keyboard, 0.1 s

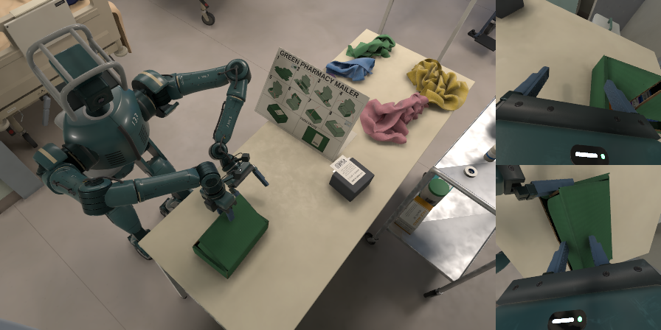R -72 1102 495, 21 97 -16, 76 -26 -60, 40. L 33 1170 606, 66 51 -55, -59 -10 -80, 104. Base. Camera 1248, 0 85 53, 100 0 0

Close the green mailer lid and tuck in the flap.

R> a3 f8 w2 k2 l3 x1
